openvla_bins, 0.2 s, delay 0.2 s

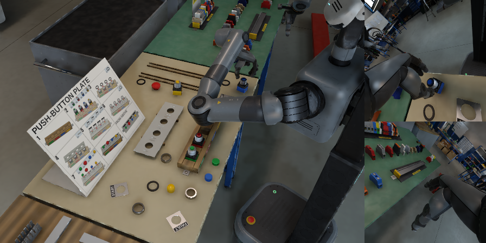R 511 -461 1651, 0 71 71, 12 -70 70, 96, tips 17 -13 122, 29 106 123, 6 107 125, -18 107 121. L 277 -208 1491, 0 71 71, -95 21 -21, 48, tips 17 -14 124, 26 -79 125, 6 -79 125, -13 -40 66. Base. Camera 991, 0 -71 -71

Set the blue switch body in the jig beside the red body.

128 128 128 128 128 128 255 128 128 128 128 128 128 128 128 128 128 128 128 129 130 130 128 128 128 129 128 128 128 128 128 128 128 128 128 128 128 128 128 128 128
